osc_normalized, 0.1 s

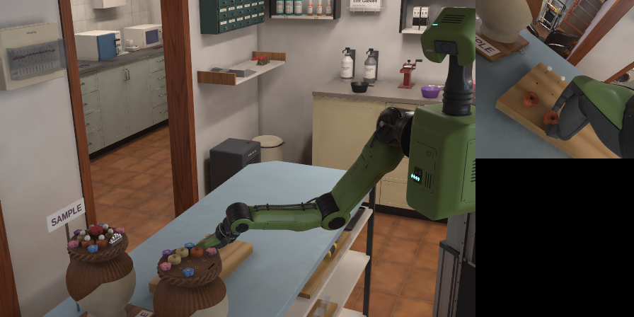R 545 -417 849, 0 0 -100, 68 -74 0, 14, tips 15 25 124, 15 64 125, 7 44 72, -10 40 64. Base. Camera 979 1012 1734, -33 -88 -33, -93 36 -3

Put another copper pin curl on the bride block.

[0.002, 0.003, 0.062, -0.001, 0.000, -0.022, 1.00, 0.000, 0.000, 0.000, -0.001, -0.006, 0.001, 0.000, 0.001, -0.008, 0.000, 0.000, -0.009, 0.000, 0.000, 0.000]
